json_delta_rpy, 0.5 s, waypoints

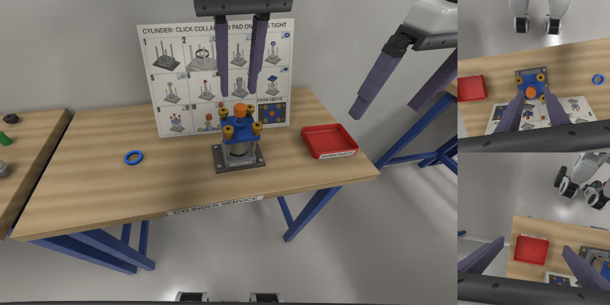R 455 -313 197, 0 0 -100, -21 98 0, 128. L 468 -15 232, -1 0 -100, -19 98 0, 42. Base. Head 0 50. Camera 147 1 424, 64 1 -77, 1 -100 0

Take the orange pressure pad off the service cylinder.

{"right": {"position": {"x": -0.1, "y": 0.1, "z": 0.1}, "rotation": {"roll": 0.1, "pitch": 0.0, "yaw": 0.0}}, "left": {"position": {"x": 4.5, "y": -0.8, "z": -4.1}, "rotation": {"roll": 0.1, "pitch": -0.2, "yaw": 1.4}}, "base": {"forward": -0.1, "left": 0.0, "turn_left": 0.0}}
